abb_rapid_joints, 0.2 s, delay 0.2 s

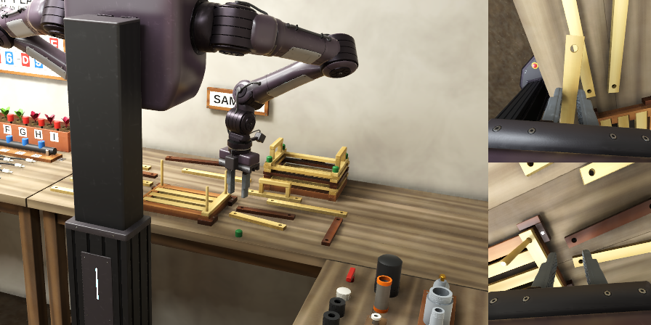R joints 74 42 -117 115 -59 -26 -5, 313 -154 863, 0 0 -100, -28 -96 0, 38. L joints 63 70 -119 136 -51 -43 34, 185 225 882, 0 -1 -100, 94 -33 0, 21. Torso joints 850. Base. Camera -1244 -744 1535, 89 33 -33, 36 -93 4
T_ROB_R: MoveAbsJ [74.0,42.3,-116.7,115.1,-59.4,-26.1,-5.4], vmax, fine, tool0;
T_ROB_R: g_MoveTo 37.8;
T_ROB_L: MoveAbsJ [63.3,69.5,-119.2,135.9,-51.4,-43.2,33.8], vmax, fine, tool0;
T_ROB_L: g_MoveTo 20.8;
Set_torso [850.0];
Set_base [0.0,0.0,0.0];

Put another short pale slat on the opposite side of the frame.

T_ROB_R: MoveAbsJ [74.0,59.4,-112.4,108.1,-57.1,-18.5,9.7], vmax, fine, tool0;
T_ROB_R: g_MoveTo 40.8;
T_ROB_L: MoveAbsJ [75.7,48.6,-112.6,135.8,-72.3,-30.4,27.2], vmax, fine, tool0;
T_ROB_L: g_MoveTo 0.0;
Set_base [-0.2,0.1,0.0];
